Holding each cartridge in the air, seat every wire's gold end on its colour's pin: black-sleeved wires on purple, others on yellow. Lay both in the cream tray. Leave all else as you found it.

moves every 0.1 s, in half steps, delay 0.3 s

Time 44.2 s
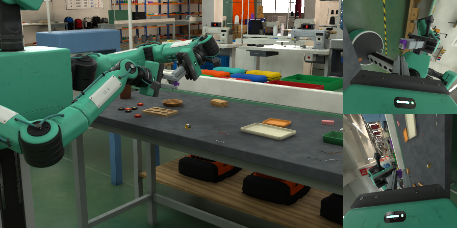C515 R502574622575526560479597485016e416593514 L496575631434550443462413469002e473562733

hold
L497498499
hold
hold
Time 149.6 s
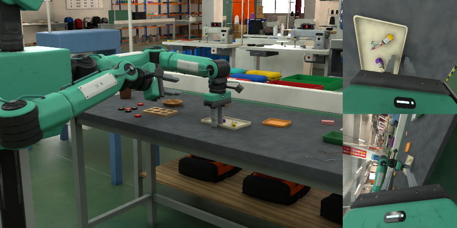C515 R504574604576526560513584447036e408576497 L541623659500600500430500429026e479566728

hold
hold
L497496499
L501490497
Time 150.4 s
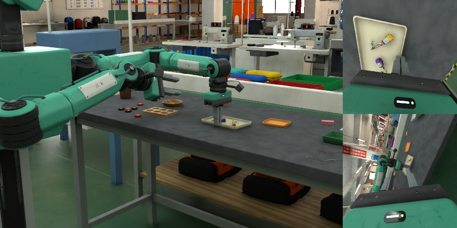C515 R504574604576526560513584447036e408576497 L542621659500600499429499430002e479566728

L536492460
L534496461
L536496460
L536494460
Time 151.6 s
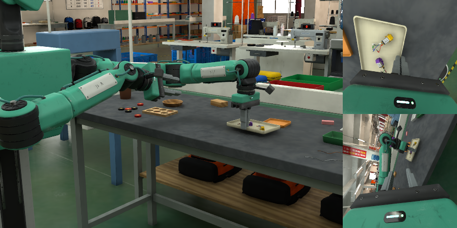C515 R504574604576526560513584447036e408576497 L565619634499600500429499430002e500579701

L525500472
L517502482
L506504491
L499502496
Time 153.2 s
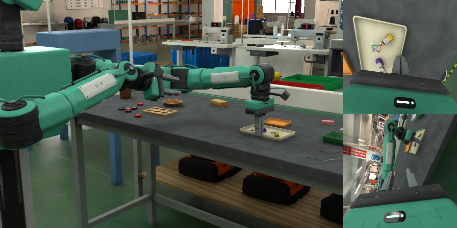C515 R504574604576526560513584447036e408576497 L575623624500600500429500430002e507582685

L497480499
L496462501
L489438502
L482418505500500500504
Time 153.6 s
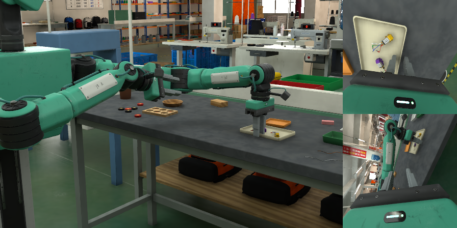C515 R504574604576526560513584447036e408576497 L575622624500600500429500430022e507582685

L466410510
L454412513500500500540
L450422516500500500540
L452438514500500500540e490472528
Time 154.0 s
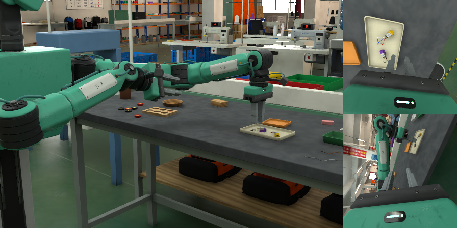C515 R504574604576526560513584447036e408576497 L573610625500600500429500430026e507578686

L463456510500500500540e491474523
L476472506500500500524
L487488502
hold
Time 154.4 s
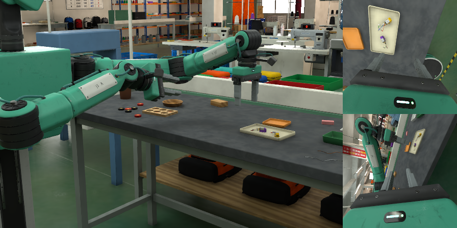C515 R504574604576526560513584447036e408576497 L563593628501600499429500429096e505572692

L497496499
hold
hold
hold
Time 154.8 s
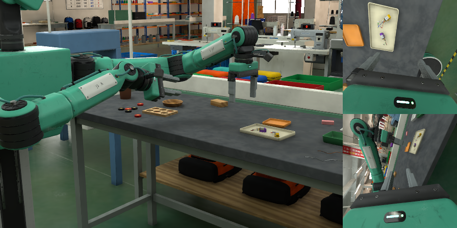C515 R504574604576526560513584447036e408576497 L561591629500600500429500429110e504571694

hold
hold
hold
hold
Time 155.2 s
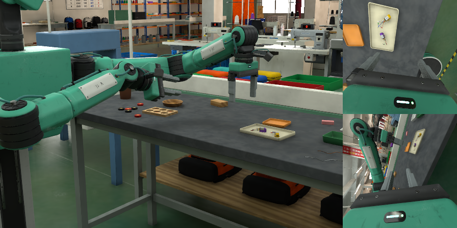C515 R504574604576526560513584447036e408576497 L561591629500600499429500429110e504570694

hold
hold
hold
hold
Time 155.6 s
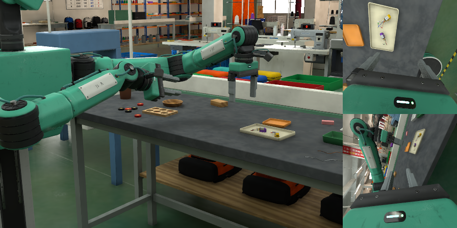C515 R504574604576526560513584447036e408576497 L561591629500600499429500429110e504570694

hold
hold
hold
hold
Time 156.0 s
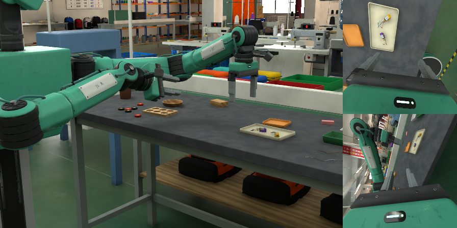C515 R504574604576526560513584447036e408576497 L561591629500600499429500429110e504570694

done
